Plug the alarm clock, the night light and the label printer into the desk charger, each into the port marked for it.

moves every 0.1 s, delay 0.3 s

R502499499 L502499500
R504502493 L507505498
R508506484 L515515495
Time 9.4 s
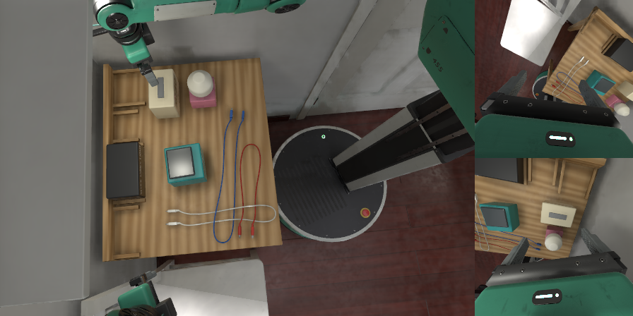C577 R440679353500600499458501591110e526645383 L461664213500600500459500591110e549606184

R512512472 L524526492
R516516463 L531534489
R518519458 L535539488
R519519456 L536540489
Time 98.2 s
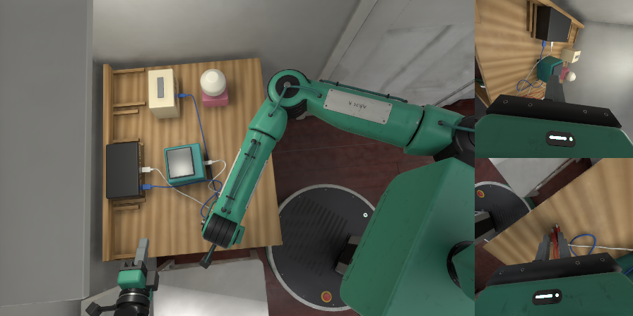C577 R488741248500600500405500530017e531675330 L440696243494556583496417556000e486677116

hold
hold
hold
hold
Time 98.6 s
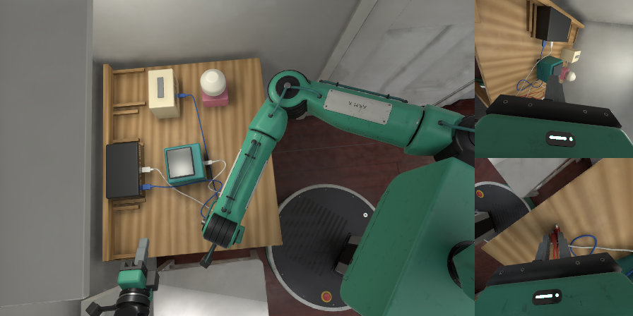C577 R487742248500600500405500530017e531676330 L440696243494556583496417556000e486677116

hold
hold
R502498500
R503497500499500501483
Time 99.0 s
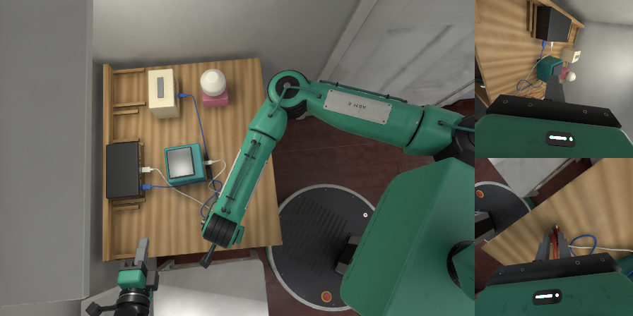C577 R487742248500600501405500530017e531676330 L440696243494556583496417556000e486677116

hold
hold
hold
hold
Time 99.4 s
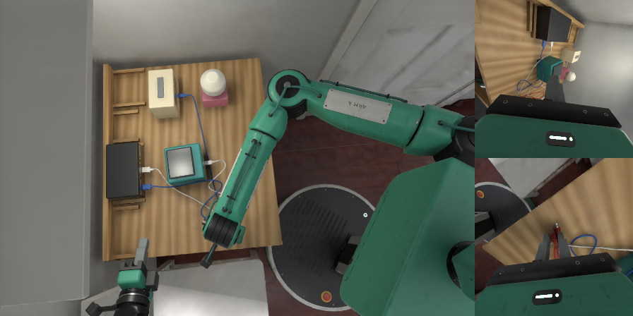C577 R488741248499600500404499530009e532676330 L440696243494556583496417556000e486677116

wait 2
R507492499500498500500
R513487498500495500500
R520490496500490500500
R524497494500486500500
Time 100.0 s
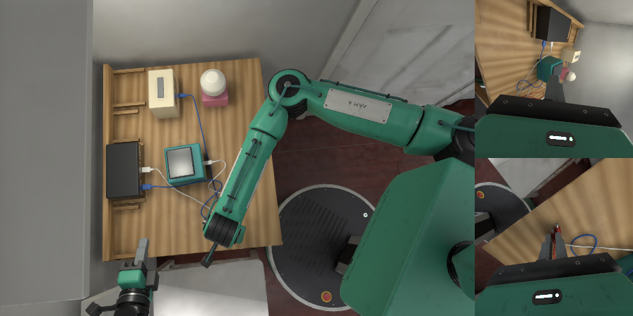C577 R488741248499600500404500529008e532676331 L440696243494556583496417556000e486677116

R527500494500484500500
R526501494500485500500
R520502496500488499500
R514504497500492499500
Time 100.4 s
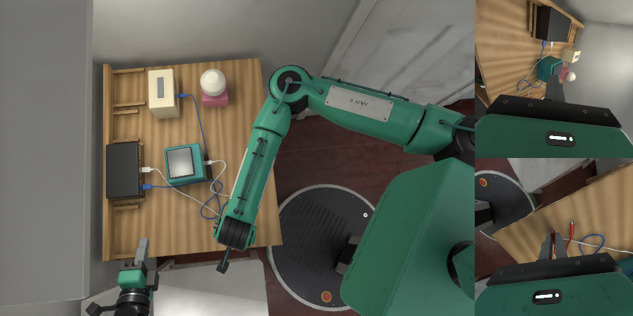C577 R496738246499600500401499513008e532674332 L440696243494556583496417556000e486677116

R508506498
R503507499500499500500
R501504500
hold
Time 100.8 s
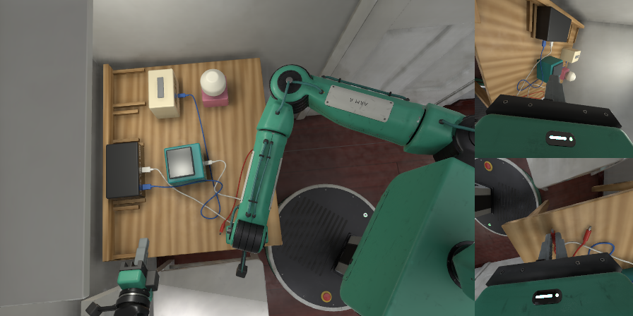C577 R504740244500600500400500498008e533675333 L440696243494556583496417556000e486677116

hold
hold
R501500501500500500514
R501500501500500500513
hold
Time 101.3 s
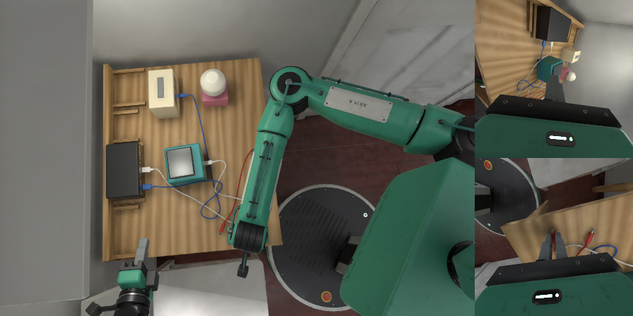C577 R504742244500600500400500498008e533676333 L440696243494556583496417556000e486677116

R501499500
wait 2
R500488501499501501500
R496479502497502501500
R489483504493506501500
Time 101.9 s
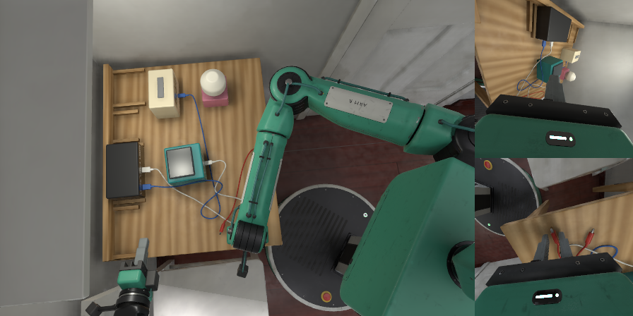C577 R504742244500600500400500498021e533676333 L440696243494556583496417556000e486677116

R482494505489510501500
R477498506487512502500e512510517
R476498506487512502500
R477498506487511502500
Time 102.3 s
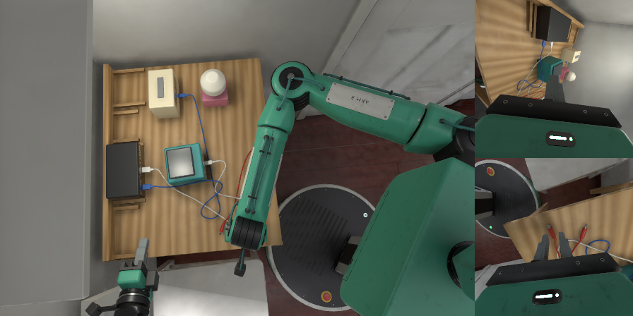C577 R501736245499600495400499502021e534674336 L440696243494556583496417556000e486677116

R479499506488510502500
R483498505490509502500
R489498503493506502500
R495499502497503501500
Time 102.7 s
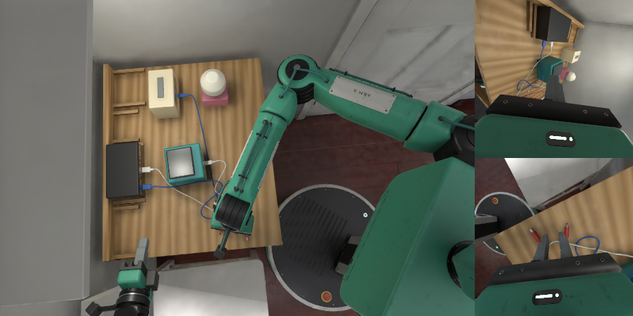C577 R491736247495597477402499519021e539679342 L440696243494556583496417556000e486677116

R499499501499501501500
hold
hold
hold
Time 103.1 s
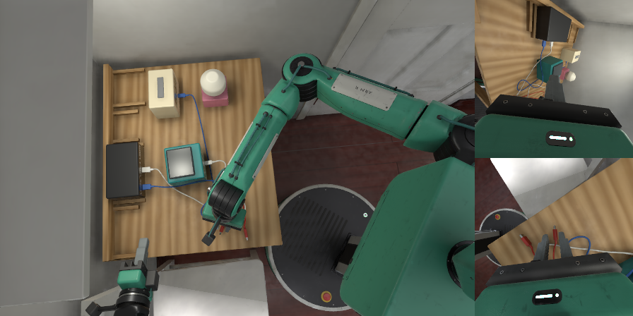C577 R485735249490594467404500528021e542683345 L440696243494556583496417556000e486677116

R501506500500502500500
R501514500500505500500
R501516501500506500500
R501514501500505500500
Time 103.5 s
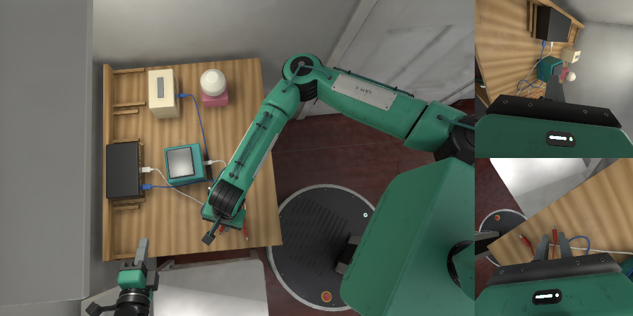C577 R485735249490594467404499529021e542683346 L440696243494556583496417556000e486677116

R501513501
R501511500
R501506500
hold
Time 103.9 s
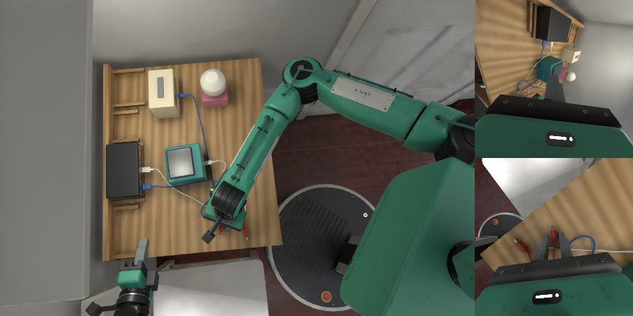C577 R485742249488594468407500536021e543687345 L440696243494556583496417556000e486677116

R501503500500500500479
hold
hold
hold
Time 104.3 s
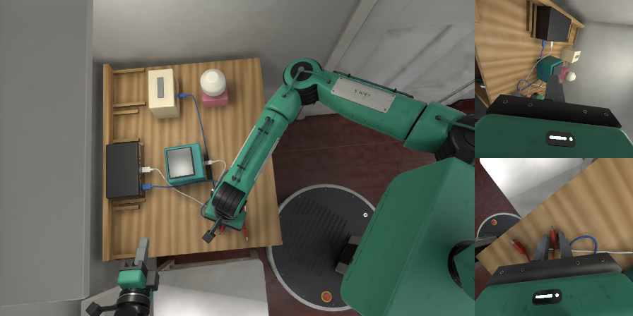C577 R485744249487594468407499536020e544688345 L440696243494556583496417556000e486677116

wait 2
R501490500 L505499512
R501477502500501500500 L509500525498501501500
R501462510500505500500e499479510 L513500538497502501500
R502457521500509500500e504474518 L516500546497502502500
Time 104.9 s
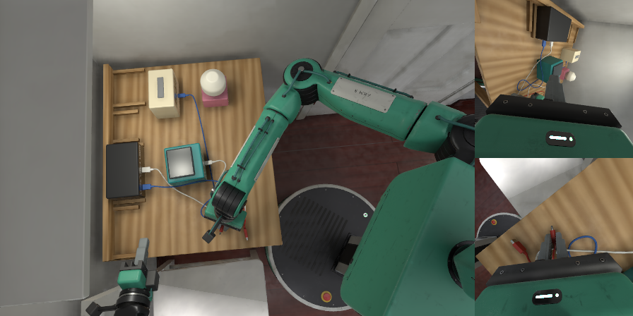C577 R485744249487594468407499536010e544688345 L440696243494556583496417556000e486677116

R503461533500512500500 L518500550497502502500
R503471542500514500500 L518500550497502502500
R503484548500515500500 L518501550497502502500
R504494552500515500500 L517501550497502502500
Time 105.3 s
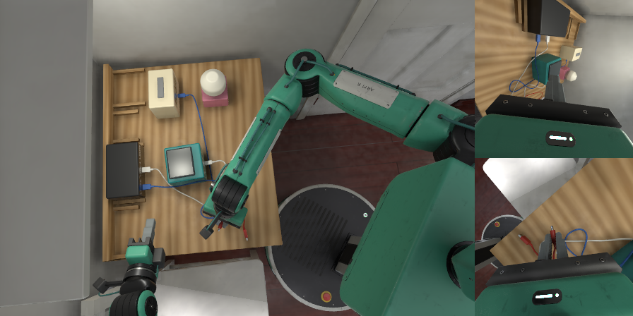C577 R485731253485594469409499542010e544680349 L444697257495558581498419558000e479683128

R506499553500515500500 L517501550497502501500
R508499553500514500500 L518500549497502501500e486504551
R510500553500514500500 L518500549497502502500e488501552
R513499552500514500500 L518500549497502502500e491501553
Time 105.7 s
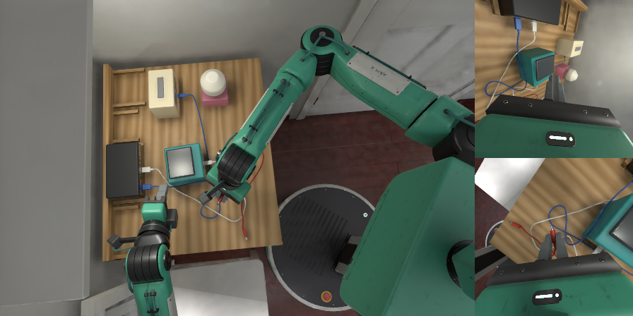C577 R486723273479594473421499561010e555676362 L451698279496562578502422562000e470689148

R515500552500514500500 L518501550497502502500e494501554
R516499551500514499500 L517501549498502502500
R515500551500515499500 L517501549498502502500
R515500551501515500500e537493516 L517500549497502502500
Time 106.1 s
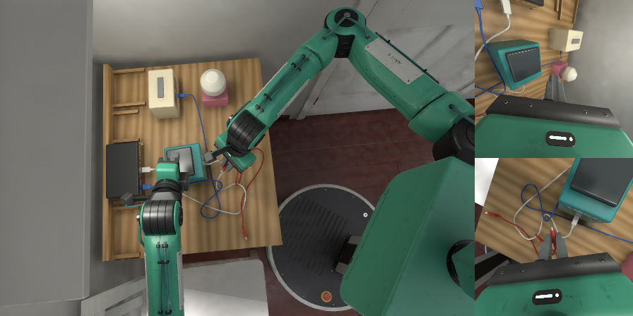C577 R489723296473594477435500576010e570676374 L458698300498565576506425565000e465690170

R514500551501514500500 L517500549497502502500
R513499552500514500500 L517500548497502502500
R512500552500514500500 L517501548497502501500
R511500552501514500500 L517501548498502501500e512489551
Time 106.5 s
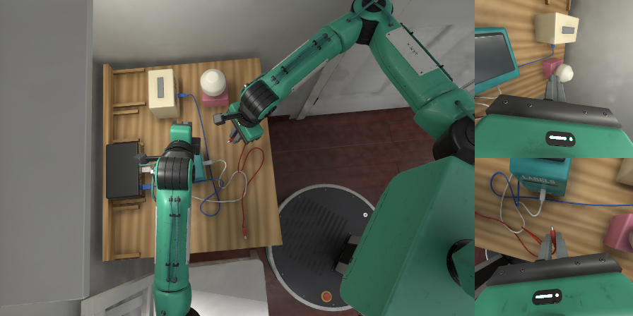C577 R495723318469594484453500588010e587674383 L465699322499568573510428568000e464689193

R510507550501515500500 L517501548498502502500
R509515546500515500500e522501503 L516500546498502502500
R506521536500512500500e514503501 L514501542498502502500
R503524526501508500500 L511504534
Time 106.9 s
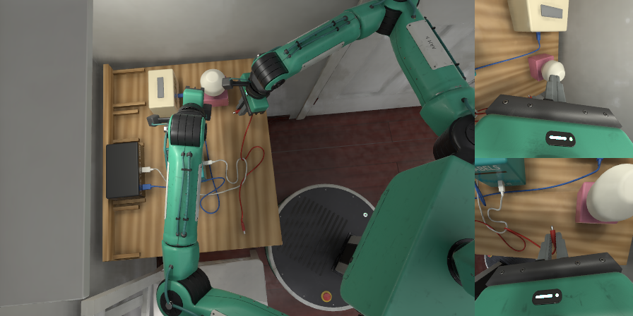C577 R500723341467594490472500596010e603672387 L471700343500572570513431571000e468685216

R499522517501504500500 L506510519499500501500
R496517512 L502514505
R496509505 L500510499
hold
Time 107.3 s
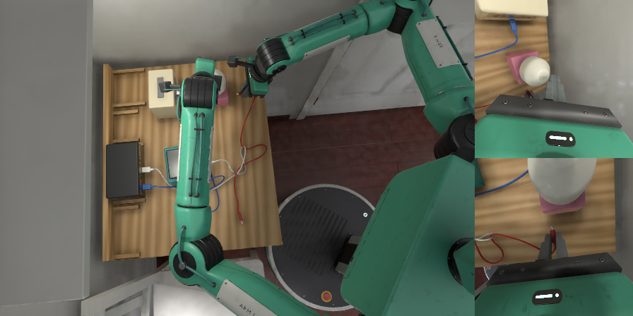C577 R502732358466594496490500599010e610673388 L477701362500574567517434573000e476681234

hold
hold
hold
hold
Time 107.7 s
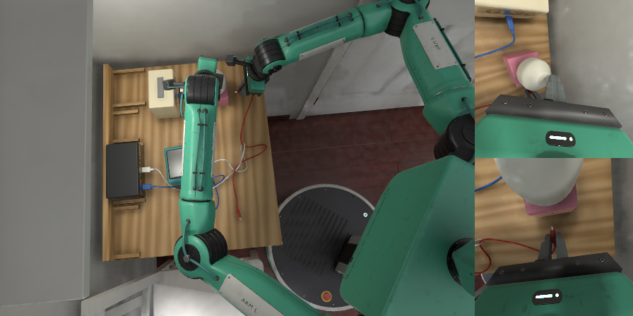C577 R501737361466594497491500600010e610675388 L478706364500575567517434574000e477682236

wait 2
R500498498 L500499497
L499499497
hold
R500499498
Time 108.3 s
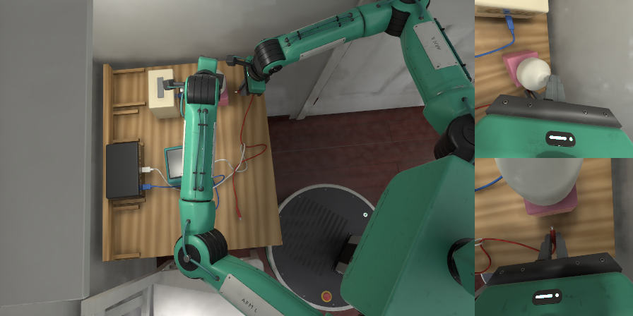C577 R501737361466594497491500600010e610675388 L478706364500575567517434574000e477682236

hold
R500499499
R496498501 L501503498
R492498503 L501508497
R489498503 L501510497
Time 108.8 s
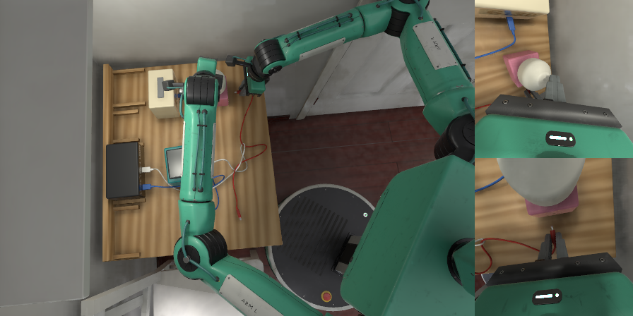C577 R501737361466594497491500600010e610675388 L477706363500575567517434574000e477682235

R489499502 L500508498
R493499501 L500505498
L500505498500499500500
L500506499
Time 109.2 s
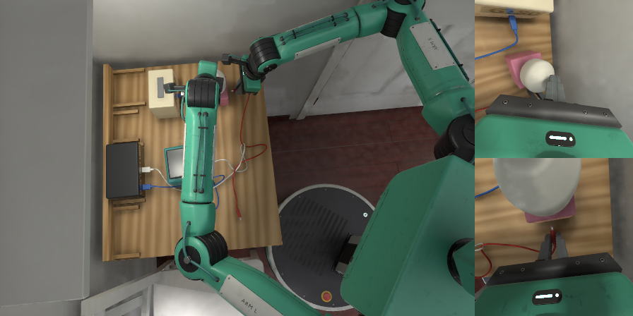C577 R497737362466594497491500600010e607676388 L478709363500574567517434573000e477684235

hold
hold
R500499499500499500500
hold
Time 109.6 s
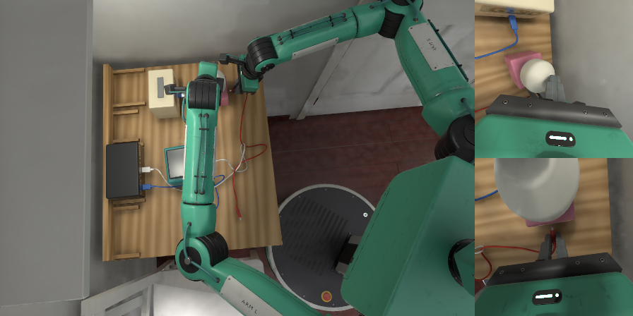C577 R496737362465594497491500600010e605676387 L478709363499574568517433573000e477685234

R500499500500500500500
L500507499
R498499500 L500509499
R496499499 L500510499
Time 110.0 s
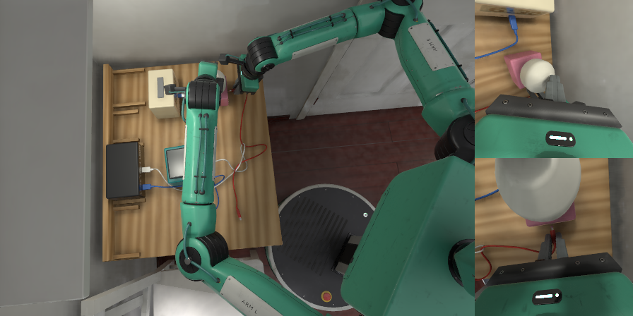C577 R496737362466594496490500599010e605676387 L478709363499574568517433573000e477685234

R494499499 L500511499
R493499499
R492500499
R491500499
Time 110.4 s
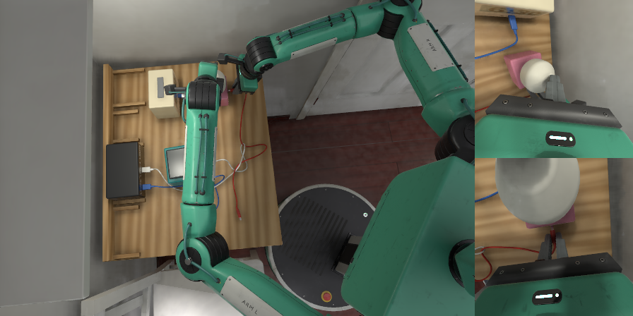C577 R495737362465594497490500600010e605676387 L478709363499573568517433572000e478685234

R491500499
hold
hold
R499500499
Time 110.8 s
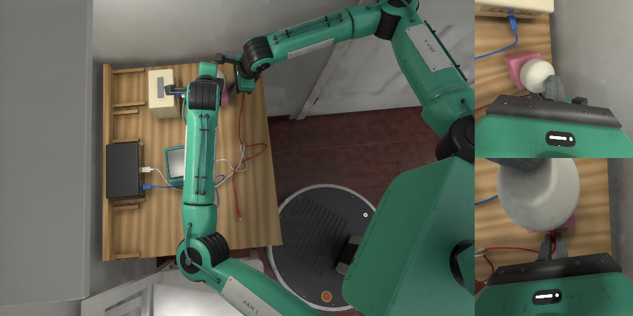C577 R493737362466594496490500600010e602676387 L478709363499573568517433572000e478685234

R502500500
R503500499
hold
R502499499
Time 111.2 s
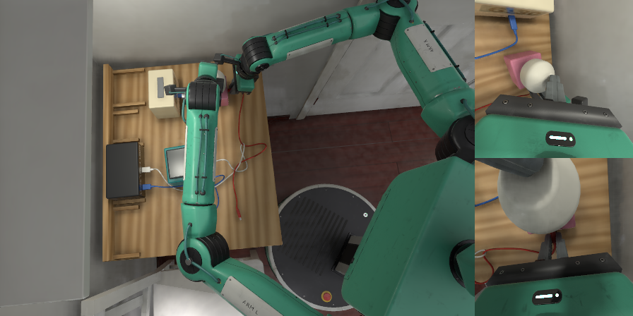C577 R493737362466594497490500600010e602676386 L478709363499573568517433572000e478685234

hold
hold
R500499499500500500500
hold
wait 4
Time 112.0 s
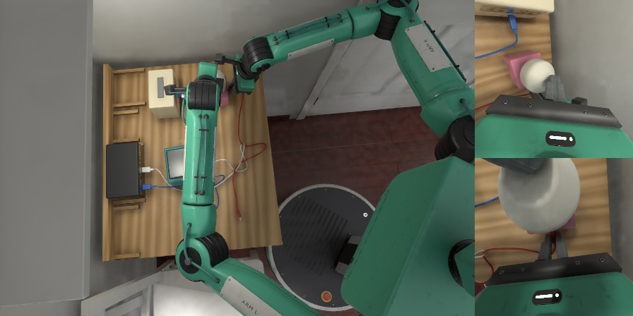C577 R493737362465594497491500600010e603677387 L478709363499573568516433572000e477685234

hold
hold
R500500499500500500514
R500500499500500500509
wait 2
R500499500
hold
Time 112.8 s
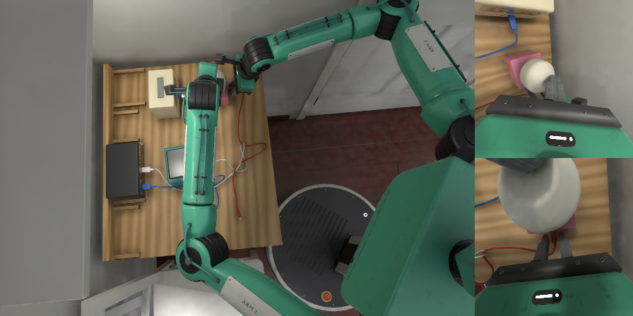C577 R493737362465594497491500600019e603677387 L478709363499573568517433572000e478685234

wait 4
R500501500500500499500
hold
hold
R500498500 L500509499
R505488500 L500498499
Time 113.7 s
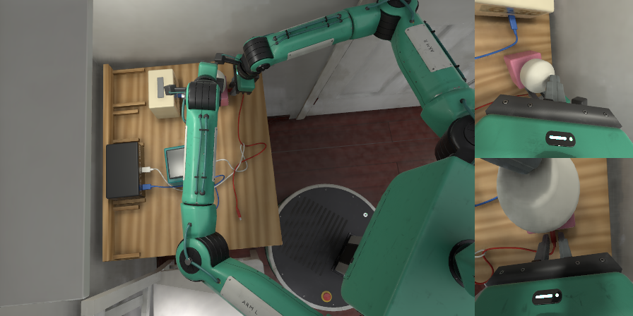C577 R493737362465594497491500600019e603677387 L478709363499573568516433572000e478685234

R510478497501498500500 L500486496
R514474484503491499500 L499474484
R516474469506483498500 L498470469500500500540
R516479458509477497500 L495481455500500500540
